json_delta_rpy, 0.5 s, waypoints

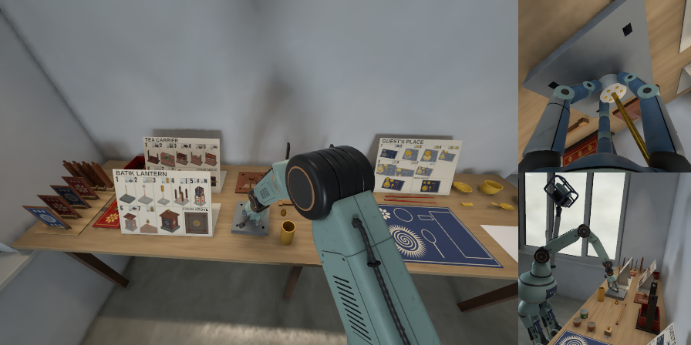R 542 267 856, 34 16 -93, 83 40 38, 35, tips 0 -14 147, 28 14 153, -28 16 153. Base. Head 3 41. Camera 55 214 1551, 75 4 -66, 5 -100 0

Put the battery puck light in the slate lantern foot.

{"arm": {"position": {"x": -0.1, "y": -0.1, "z": -1.1}, "rotation": {"roll": -0.1, "pitch": 0.1, "yaw": 0.0}, "grip": 0.38, "thumb": {"thumb_x": 0.0, "thumb_y": -8.5, "thumb_z": 0.0}, "index": {"index_x": 8.4, "index_y": 6.5, "index_z": -2.8}, "middle": {"middle_x": -8.5, "middle_y": 5.0, "middle_z": -2.9}}, "base": {"forward": -0.1, "left": 0.0, "turn_left": 0.0}}
